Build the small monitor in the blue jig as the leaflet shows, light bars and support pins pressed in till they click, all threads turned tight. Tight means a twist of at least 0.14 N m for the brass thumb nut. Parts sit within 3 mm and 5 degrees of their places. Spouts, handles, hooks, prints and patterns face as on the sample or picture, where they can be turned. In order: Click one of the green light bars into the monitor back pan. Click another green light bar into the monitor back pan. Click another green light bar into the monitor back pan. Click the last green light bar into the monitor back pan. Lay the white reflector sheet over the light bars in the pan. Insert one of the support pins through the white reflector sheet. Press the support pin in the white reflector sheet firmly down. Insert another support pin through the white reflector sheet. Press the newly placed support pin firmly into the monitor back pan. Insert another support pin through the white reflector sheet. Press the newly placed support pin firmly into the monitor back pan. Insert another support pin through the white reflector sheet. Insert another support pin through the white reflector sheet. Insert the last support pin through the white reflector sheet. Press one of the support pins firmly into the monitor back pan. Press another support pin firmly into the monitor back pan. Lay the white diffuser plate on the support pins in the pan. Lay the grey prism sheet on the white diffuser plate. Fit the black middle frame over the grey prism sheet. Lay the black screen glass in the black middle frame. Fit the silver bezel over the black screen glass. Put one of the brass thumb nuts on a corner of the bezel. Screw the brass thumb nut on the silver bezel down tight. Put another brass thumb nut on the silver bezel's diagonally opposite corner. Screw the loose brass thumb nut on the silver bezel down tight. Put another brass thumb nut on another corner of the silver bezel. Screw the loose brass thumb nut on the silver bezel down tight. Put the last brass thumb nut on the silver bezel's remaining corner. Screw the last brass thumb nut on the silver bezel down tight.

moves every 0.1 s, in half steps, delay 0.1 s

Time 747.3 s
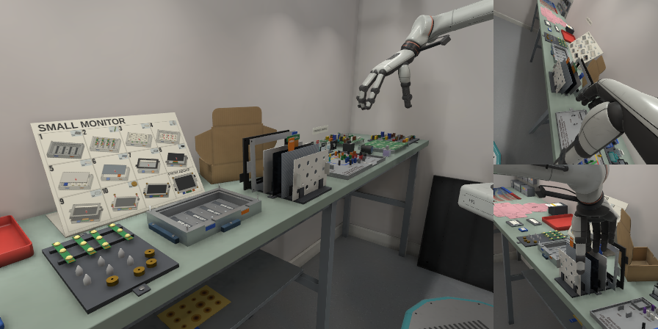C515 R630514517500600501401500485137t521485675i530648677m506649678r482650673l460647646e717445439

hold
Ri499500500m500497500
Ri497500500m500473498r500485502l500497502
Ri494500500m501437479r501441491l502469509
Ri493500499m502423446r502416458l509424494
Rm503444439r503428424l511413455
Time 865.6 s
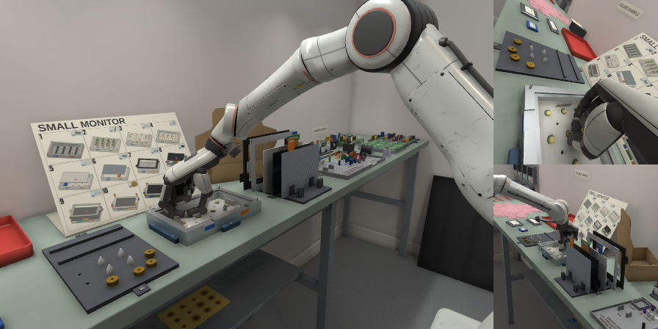C515 R461582427496600501401496486000t524554654i526581656m509564590r485561580l469559573e555482361

R501502498t502509496i502491496m500500499
R501500498t500499500i500501500m500500501
R501498498t500498500m500500501
R501496498t500498500i500502500
R501486498t500498500i500502500
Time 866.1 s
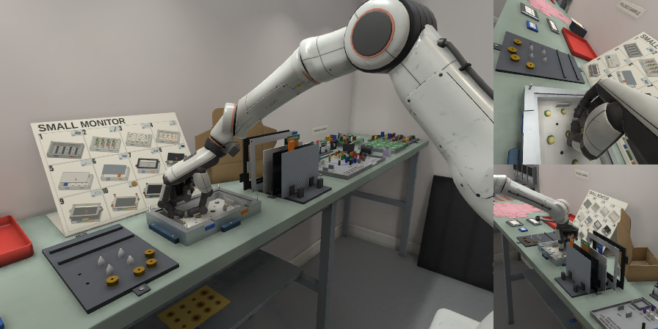C515 R461581427496600501401497486000t524552654i526582656m509564590r485561580l469559573e555482361

R501476498t501505498i500495498m500498515r501496513l501496511
R500472500t503518491i503483491m500498512r501497510l501497509
R500478500t505529483i506473483m500499505r500499504l501499504
R500486500t499499503i499501503m499500505r500500505l501500504
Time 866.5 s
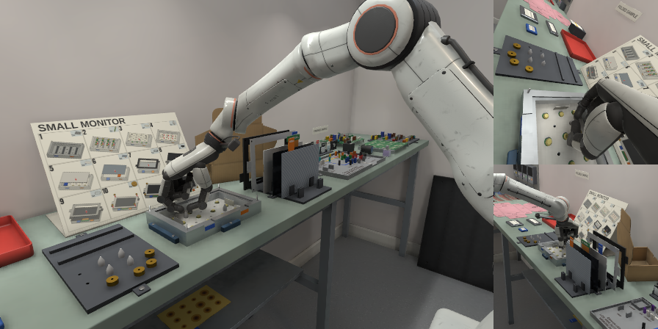C515 R460577427496600501401496486000t525557652i527577654m509562601r486557589l469556581e556481360

Rt499499504i499501505
Ri499500504r500499505
R503502500t501502499i501497499m500501501l500500501
R503506500t503516491i504484490m500501497r500501497l500500497
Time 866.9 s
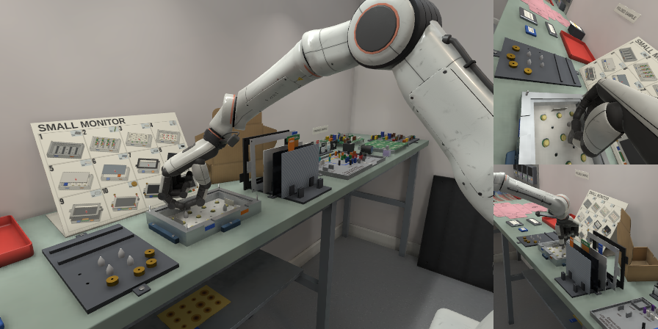C515 R460576427496600501401496486000t524557655i526577657m509561605r486557594l470556585e556480359

R501510498t505528482i506474481m500500495r500500496
R502512497t504524486i505477485m500500495r500500496l502501496
R504514498t503519489i504483490m500500495r500500496l502501496
R504520498t503514492i503488493m500500496r500500496
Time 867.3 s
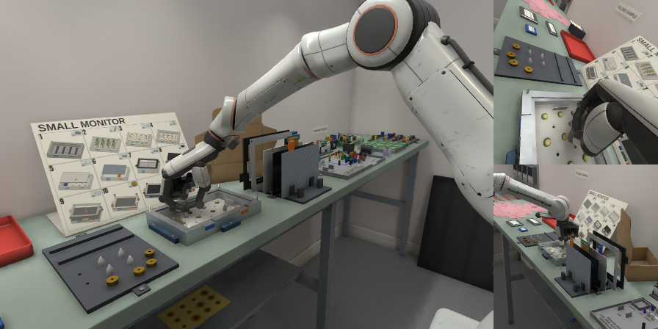C515 R460577427496600501401496486000t524560653i527574654m509562601r486557591l470556582e556481360

R504526498t502509495i503492496m499500496r500500496l500500497
R504530498t501504498i502497499m499500496r500501496l500500497
R505530496t500499501i500502502m499500496r500501496l500500497
Rt500502499i499499500m500500496r499501496l500501497
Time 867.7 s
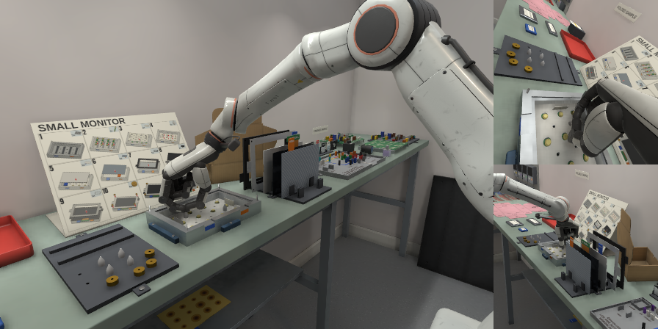C515 R460578427495600501401496486000t525559652i529574653m508562595r486557586l470557577e555481360

Rt502514493i501487494m501501497r499501497
Rt505526485i505476485m501502498r499502498l500501498
Rt506528484i506474484l500501498
Rt506528484m500501499r500502498
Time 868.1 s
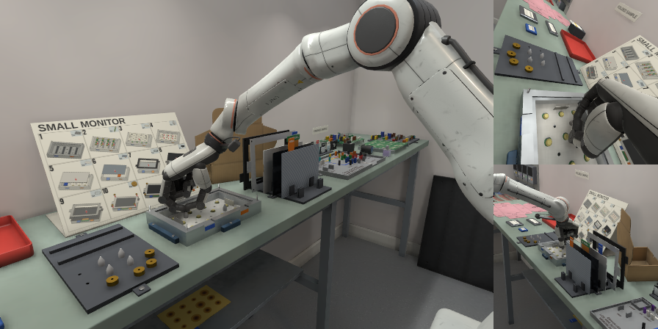C515 R460578427495600501401496486000t524559650i527575652m509563590r486559581l469558574e555481360

R504522498t501494504i499506505m500498511r500498509l501498508
R503514500t501490504i499509505m500498515r500497513l501497512
R501502498t501487504i498513505
R501488498t500485505r500500505
R498476489500508500500t500486505i499504500
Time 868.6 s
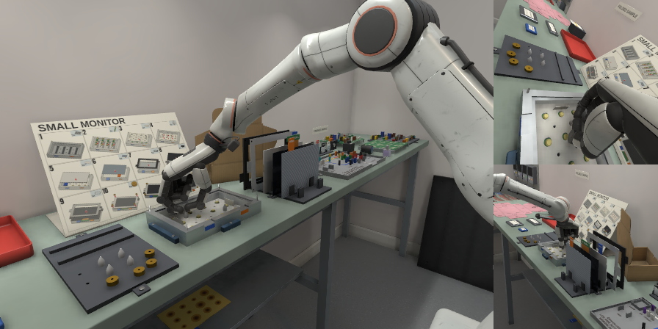C515 R460578427496600501401496486000t524556650i526583656m509561604r486557593l470555584e555481360

R492468477500520500500t500496501
R481470459502534501500t500501500
R473478445502544501500t500503499
R474484444501546498500
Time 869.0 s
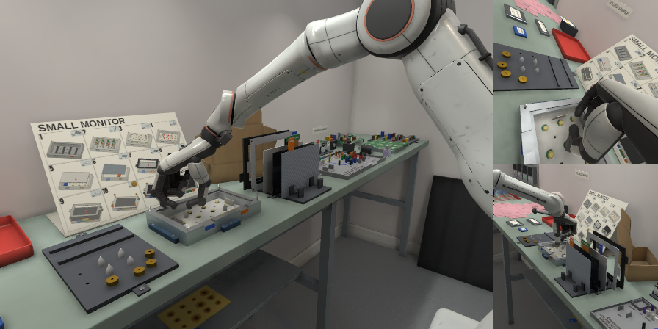C515 R458573422496600501400496501009t524544655i525587656m509562605r486557594l470555585e558476353

R475488449501542498500
R477492453502538501500t500501500
R481494459502534501500
R483494463503528500500
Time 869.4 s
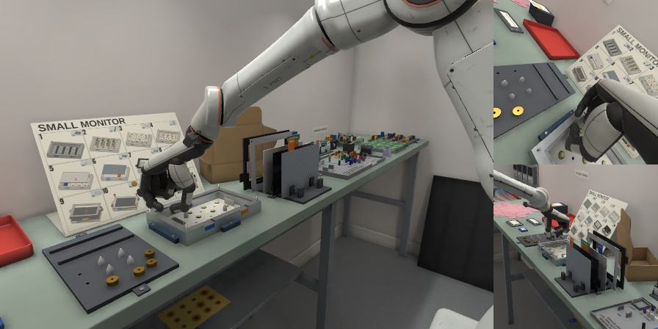C515 R452571411497600502406496533007t524547654i525587656m509562605r486557594l470555585e560470342

R483496465501526498500
R483496465500528500500
R483498465500528500500
R484498464500528500500
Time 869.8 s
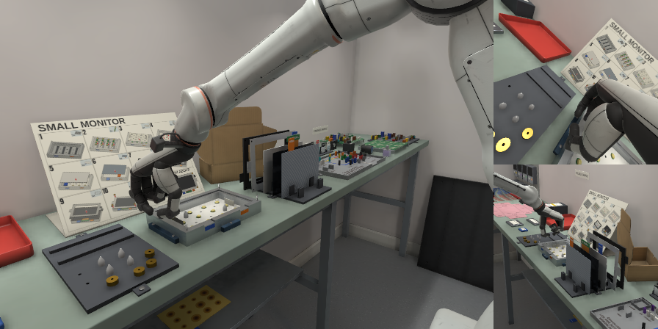C515 R448570404497600503415496553006t524547654i525587656m509562605r486557594l470555585e560468336

R483496465500528500500
R481498461500532500500
R479500455501538498500
R475502449501542498500
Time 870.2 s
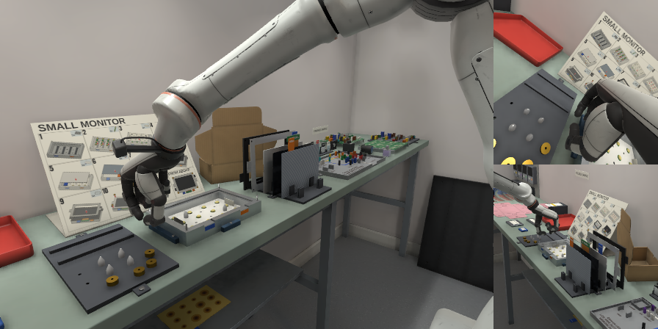C515 R444570396497600503429496571006t524547654i525587656m509562605r486557594l470555585e558468332

R471506444501548498500
R469510440502552501500
R469512438502554501500
R473514443500550497500
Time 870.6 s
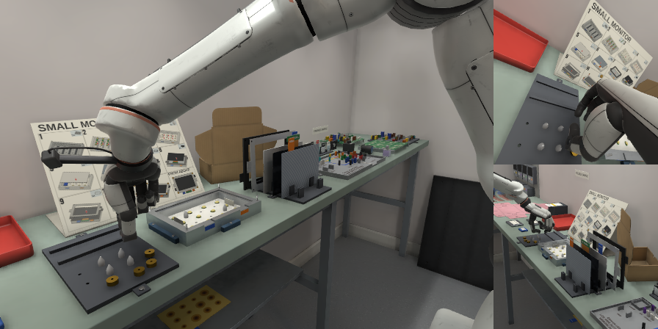C515 R437571384498600504459496591006t524547654i525587656m509562605r486557594l470555585e550471327

R480514456500538497500
R488510472498524499500
R497504488498512499500
R501500496
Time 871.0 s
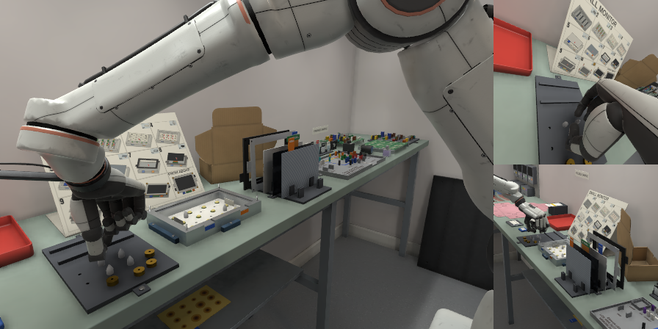C515 R432574374499600504487495599006t524547654i525587656m509562605r486557594l470555585e539478323

hold
hold
R497518500
R493534500499498502500
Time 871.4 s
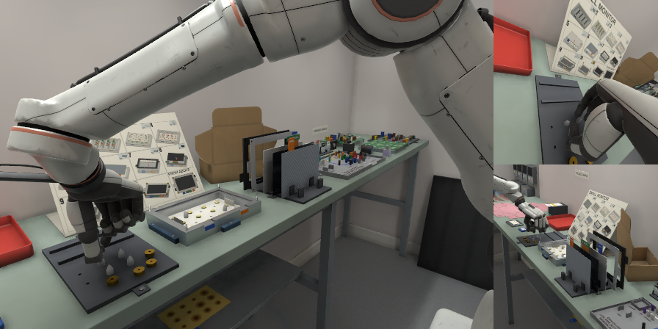C515 R432574373500600504488496599006t524547654i525587656m509562605r486557594l470555585e538478323

R494534498
R500520500t500502500i500498500
R503512500t500504500i500496500
R503506500t500504500
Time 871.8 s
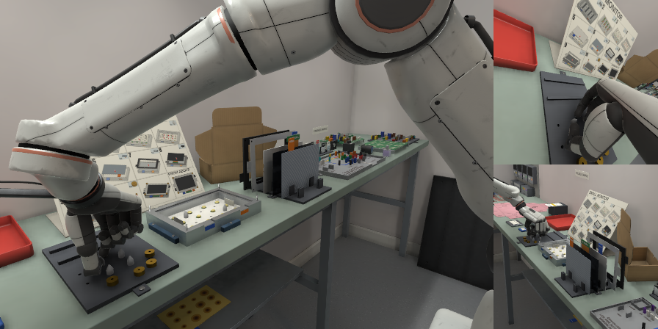C515 R430581373499600504487496599006t524547654i525587656m509562605r486557594l470555585e535480324

Rt500504500i500496500
Rt500503500i500496500
Rt500503500i501495500
Rt500499499i500499499
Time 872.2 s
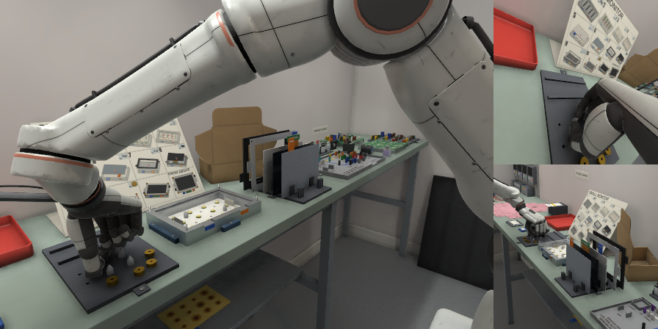C515 R430582373499600504488496599000t524552655i525582657m509561605r486557594l470555585e535481324

Rt500501498i500498498m500500498r500500497l500500498
R503496500t500502498i500498498m500499495r500500496l501500496
R503492502t501504499i501497499r500500496
R503484502m500500495r500500496l501501496
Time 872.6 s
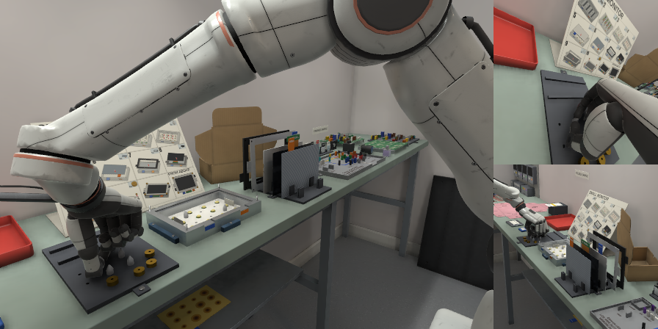C515 R430582373499600504487496599000t524551654i526581656m509561603r486557591l470556583e535481324

R506476505500502500500m500500495r500500496l501501496
R514466518500504500500i500497499r500501496
R526462536500506500500m500500496r500501496l500501497
R539462558500510500500m500501496r500501496l500501497
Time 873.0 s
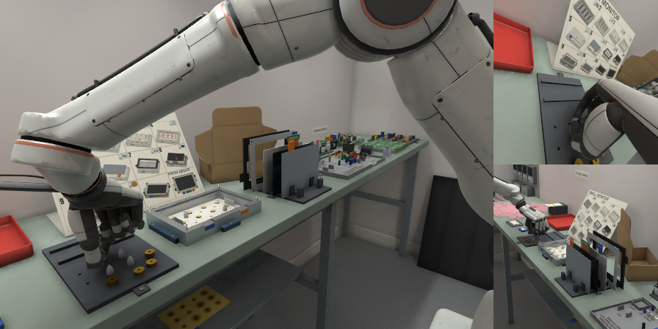C515 R431577375499600504489496599000t525552654i526581656m509561597r486557586l470557578e537479324

R548466573500512500500
R554474579500512500500m500502498r499502498l500501498
R557484581500512500500
R556490583500512500500
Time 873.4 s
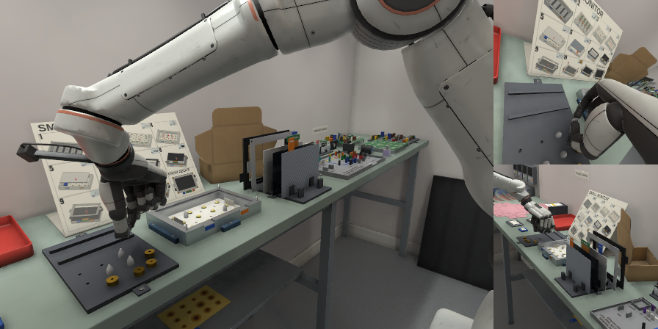C515 R441570390499600503497497600000t525552654i526581656m509562593r486558583l470558575e542476328

R557492584501512498500
R556496583501512498500
R556498583503512500500
R556502583503514500500
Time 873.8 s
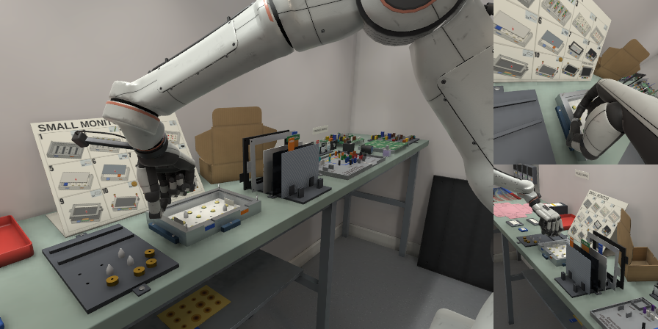C515 R451569406500600503505497600000t525552654i526581656m509563592r486559582l469558574e547474334

R555506580500514500500
R555512580500512500500
R552518575503510500500
R537526554503508500500
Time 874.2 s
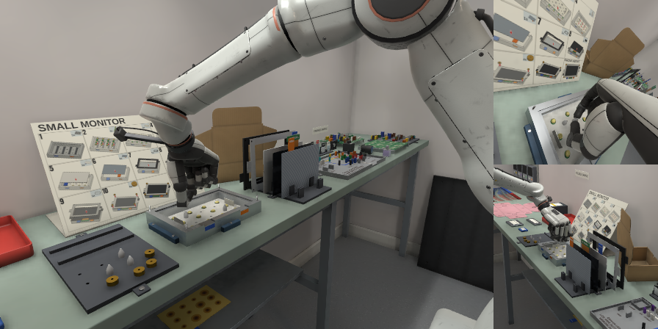C515 R465571426500600503516497599000t525552654i526581656m509563592r486559582l469558574e549475340

R525532533503506500500
R512526514
R503518502
hold
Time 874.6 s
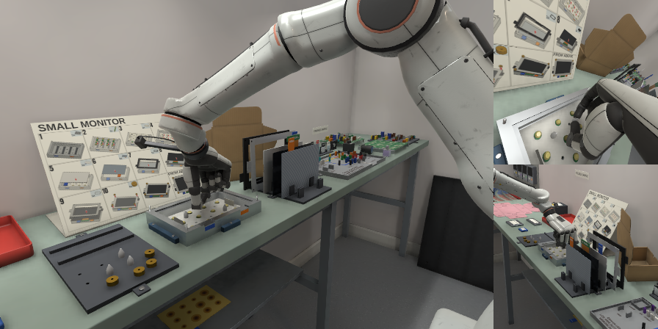C515 R471577435500600503520497598000t525552654i526581656m509563592r486559582l469558574e548477344

R501502498500500500500
hold
hold
R501500498t502511495i502490495m500500501r500500501l501500501
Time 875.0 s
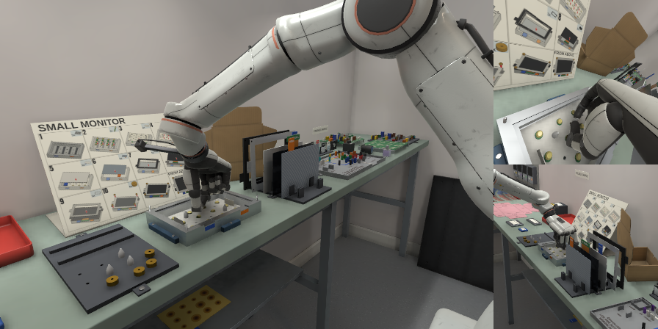C515 R471578435500600504520496598000t525552654i526581656m509563592r486559582l469558574e548477345

R498504499t503522488i504479488m500500502
R498506499t505532480i507470479m500500501r500501500
R501506498m500500498r500501498l500500499
R503508500t506532480i506470479m500500497r500501497l500501498
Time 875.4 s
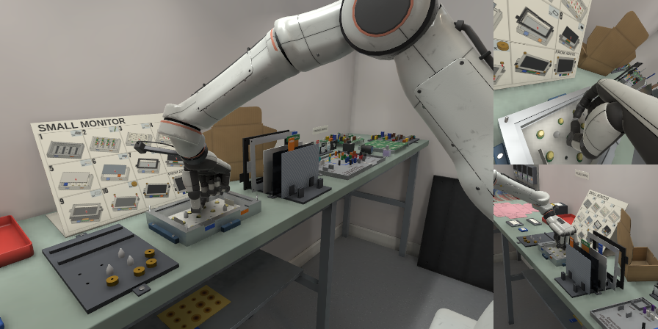C515 R470579435500600504520496598000t525553654i527580656m509563593r486559583l470558575e547478345

R503512500m500501497r500501497l500501498
R503518500m500501498l500501498
R504524498500500500500
R504528498
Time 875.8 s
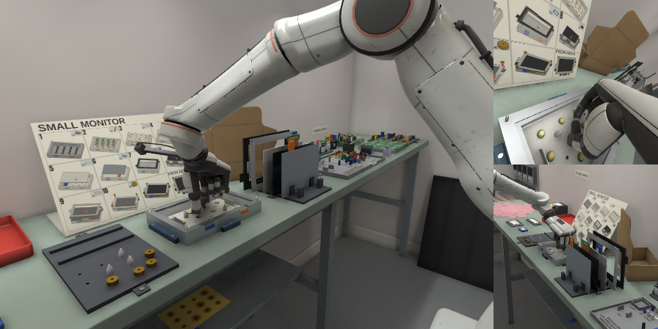C515 R470580435500600504520496598000t523553654i526580656m509564590r486560580l469560573e547478345

R504528498
hold
R504526498
hold
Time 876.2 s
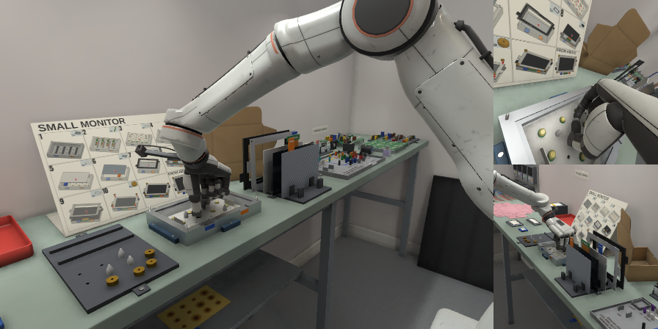C515 R470581435499600504520496598000t523554653i526580656m509564590r486561580l469560572e547478345

hold
R503516500
R503508500t504525486i505476485
R503502500t502509496i502491496
R503498500t500499500i500501500
Rt500498500
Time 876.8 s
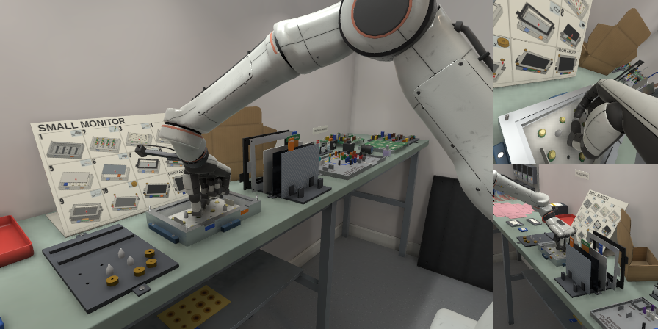C515 R470581435500600504520496598000t523553654i526580656m509564590r486561580l469560572e547478345

R503496500t500498500i499502500
R503486500t500498500i499502500
R503476500t502506498i501495498m499498515r500497513l501496512
R503472500t503519492i503483491m500498512r500497511l502496509
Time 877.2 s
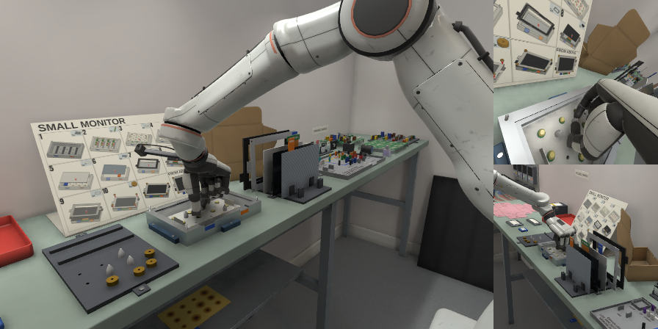C515 R470580435500600504520496598001t523551654i526582656m509564590r486561580l469560572e547478345

R503476500t505529484i506473483m500499505r500499505l501498504
R502484501t500499503i500501503m500500505r500500505l501500504
Rt499499503i499500504
hold
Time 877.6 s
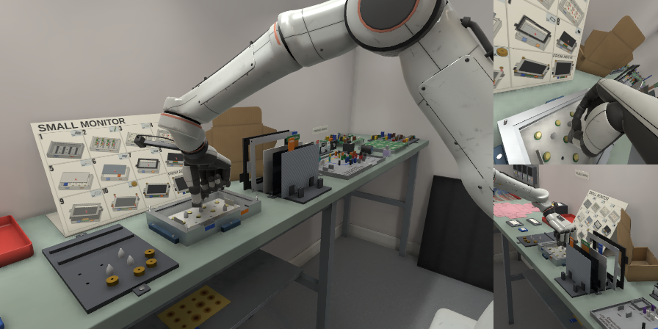C515 R470575435500600504520496598000t525559652i527574653m509562600r486558589l470556581e549476344

R503502500t500503498i500496498r500500501l500500501
R503506500t503517490i504483489m500501497r500500496l500500497
R503510500t504523487i505479486m500500495l501500496
R503512500t503517491i503483490r500500496l502501496
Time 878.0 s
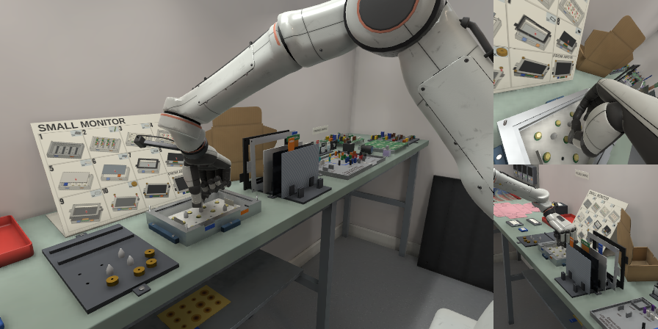C515 R470576435500600504520496598000t524558653i527575655m509561604r486557593l470556584e548477344

R504514498t502512494i502490494m500500495r500500496l501501496
R504520498t502507496i502494497m500500496r500500496
R502526497t501502499i500499500m500500496r499500496l500500497
R505528496t501498501i500503502m500500496r499501496l500500497
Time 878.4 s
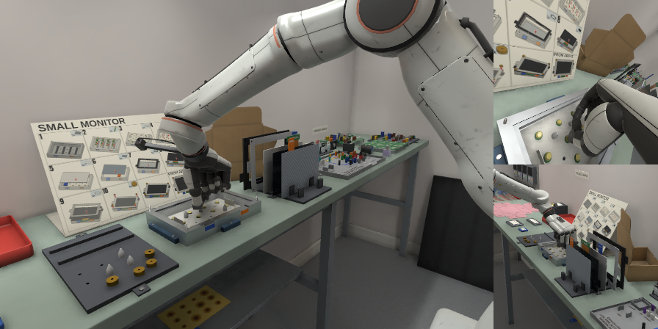C515 R470577435500600504520496598000t524559652i527574654m509562597r486557587l471557579e548477345

R505528496t502510496i501492496m500500496r500501496l500501497
R505528496t504522489i504480489m500501497r500501497
Rt506529483i506473482m500501497r500501497l500501498
Rt506528484i505474484r499502498l500501498
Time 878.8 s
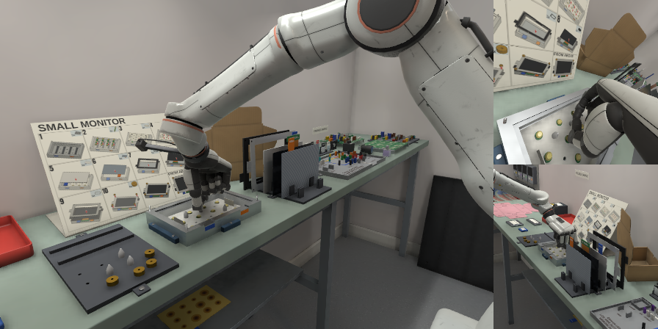C515 R470578435499600505520495598000t524559651i528574653m509562593r486558583l470558575e548477344

Rt506528484m500501498r499502498l500501498
Rt501496504i499503505m499499514r500498512l501497511
R504522498t501499503i500501504l501497511
R504514498t501492503i498508504m500499508r500499507l500498506
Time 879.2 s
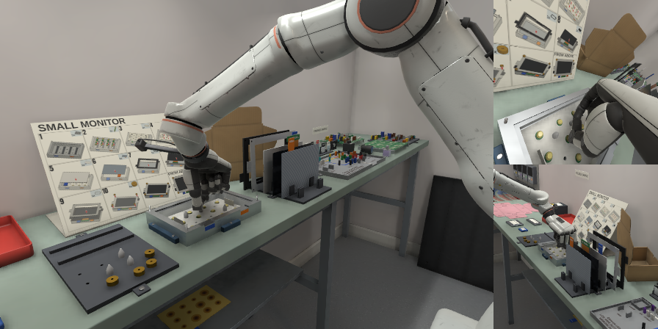C515 R470578435499600505520495598000t523559651i527574653m509562593r486559583l469558575e548477344

R502502497t501487503i498512503m500500503r500500503l500500502
R501488496t501484504m500501502l500500501
R491474481500502500500t500485504
R482466464500506500500t500497501
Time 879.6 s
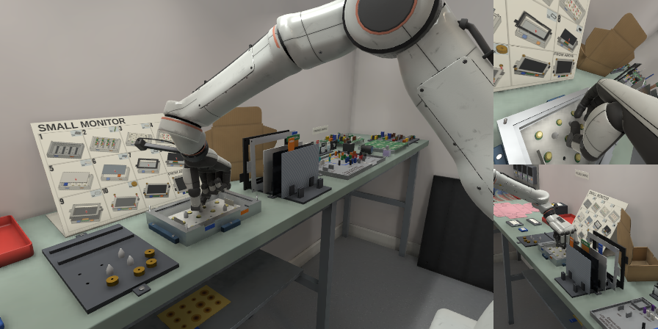C515 R470577435500600504520496598004t525548654i525585657m509561604r486557593l470555584e548477344

R469472440501512498500t500503500
R458484422501516498500
R451492412500516500500
R450496409498518499500
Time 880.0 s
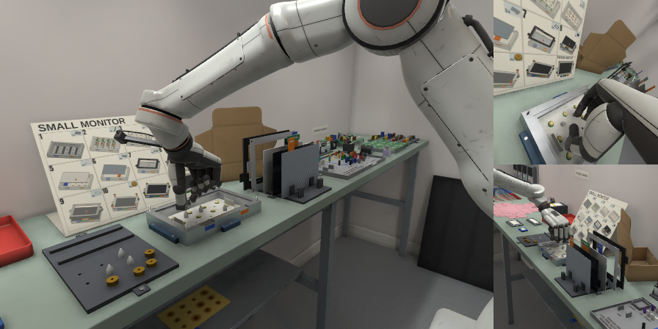C515 R463572423500600505528495596007t525546655i525586657m509562605r486557594l469555584e545477340

R451498407498518499500
R450500409497516500500
R450502409497516500500
R450504409498518499500
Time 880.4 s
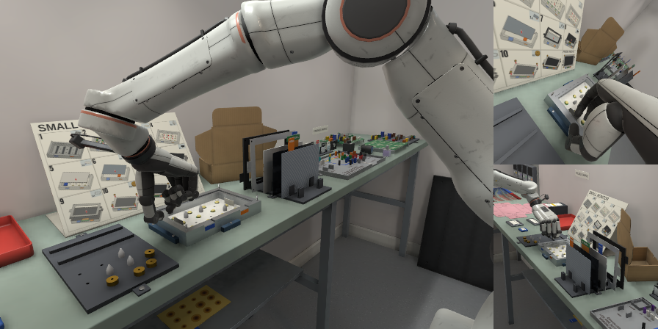C515 R452571403501600505540496591007t525547655i525586657m509562605r486557594l469555584e537481334

R452508410498518499500
R456512418497516500500
R469512440497512500500
R483510465
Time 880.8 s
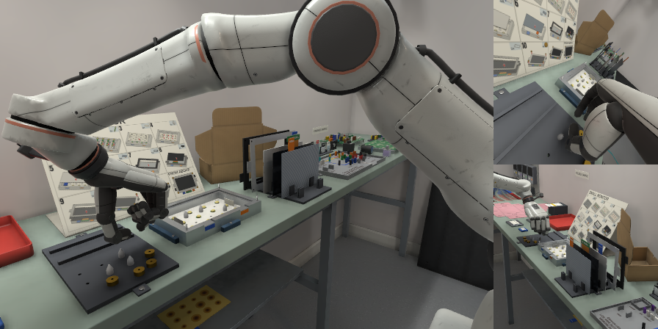C515 R441573384501600504552496585007t525547655i525586657m509562605r486557594l469555584e527489329

R492504484497502500500
R499500494
hold
hold
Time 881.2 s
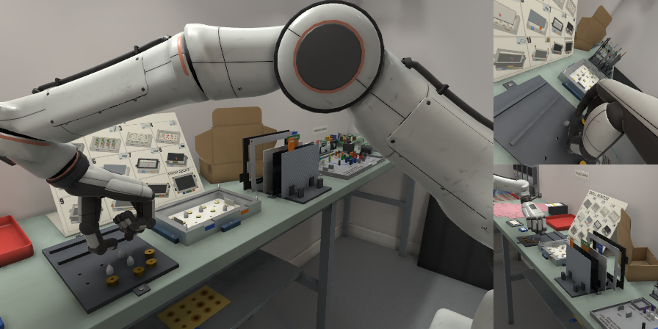C515 R438574379502600504555496584007t525547655i525586657m509562605r486557594l469555584e524493327

hold
hold
R496516505
R491532508502500501500
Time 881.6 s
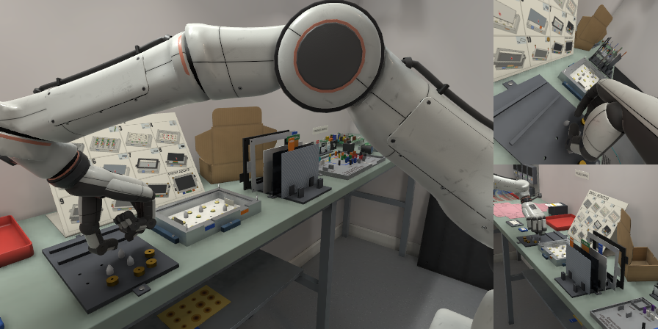C515 R438574379502600503555497584007t525547655i525586657m509562605r486557594l469555584e524492327

R495534506
R502524501t500502500i500497500
R503512500t499505500i500495500
R503504500i500495500
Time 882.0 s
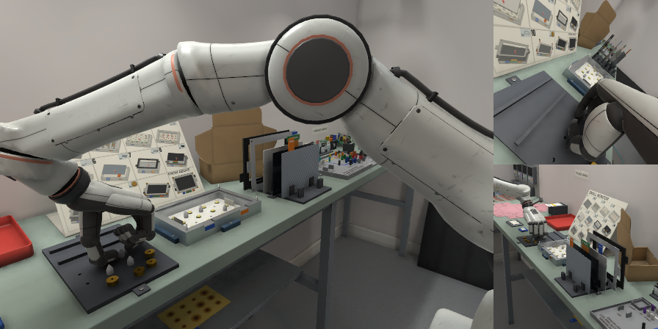C515 R437581380501600504555496584005t525548655i525585657m509562605r486557594l469555584e521495328

Rt500504500i501495500
Rt501503500i501495500
Rt500499499i500499499
Rt500501498i500498498m500500498r500501498l501500498
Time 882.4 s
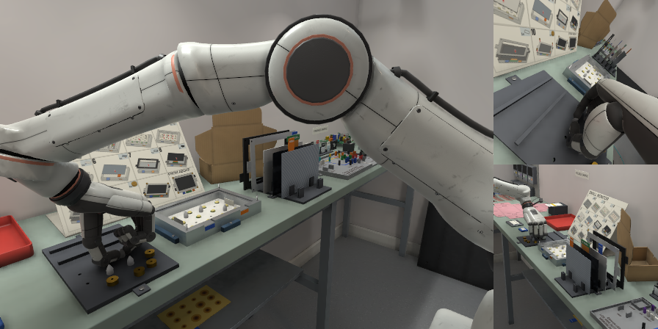C515 R437582380501600504555496584000t524551656i526581657m509562605r486557594l469555584e521495328

Rt500502498i500497498m500499495r500500496l501501496
R502496501t501504498r500500496
R502490501m500500495r500500496l501501496
R503484502m500500495r500500496l501501497
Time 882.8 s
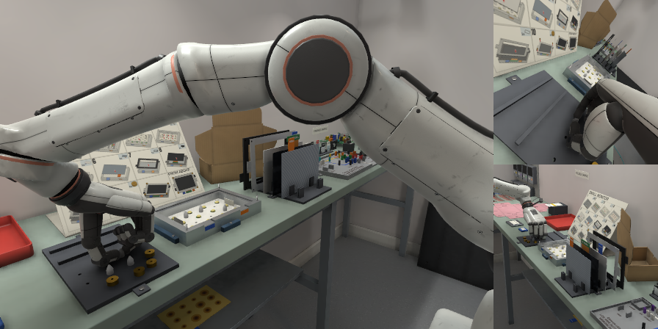C515 R437582380501600504554496584000t524551654i526580656m509561601r486557590l470556581e521496328

R508478506r500500496l500501497
R518472523499496502500i500497499m500500496r500501496l500501497
R531468542499490502500m500500496r500501496l500501497
R544464562500486500500
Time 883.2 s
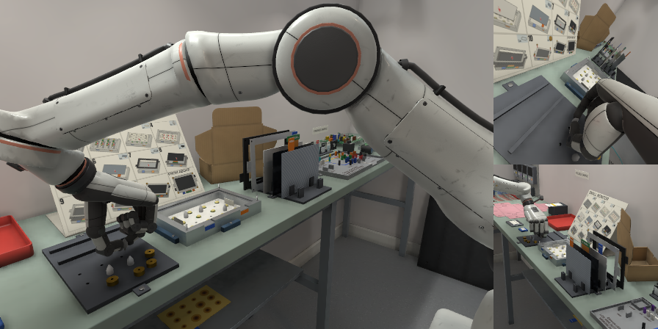C515 R439577384501600503553497585000t525551654i526580657m509562595r486558585l470558577e524493329

R552466575500484500500m500501497r499502498l500501498
R556472583500482500500
R557478584500482500500
R556484583502484501500
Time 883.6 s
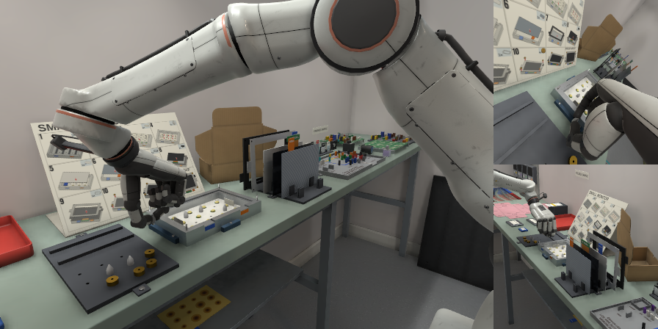C515 R450571400500600503541497591000t525551654i526580657m509563592r486559582l469559574e534483333

R558488587503484500500
R559494585503482500500i501496498r500501499
R557498584502482501500
R557502584502484501500
